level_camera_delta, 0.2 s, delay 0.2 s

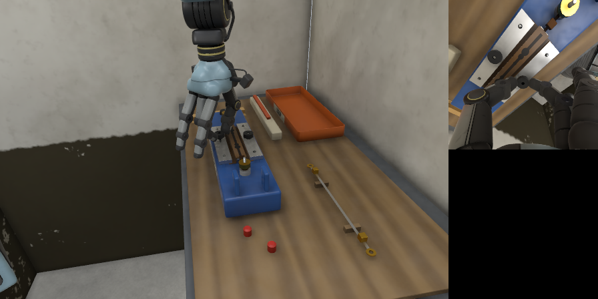R -38 344 686, 0 100 0, -67 0 -75, 20, tips 0 -23 175, 30 100 175, 0 20 177, -30 99 175. Camera 455, -4 50 86, 100 7 0

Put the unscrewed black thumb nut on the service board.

R532474501500512500486t500509497i500500500m500488496r500500500
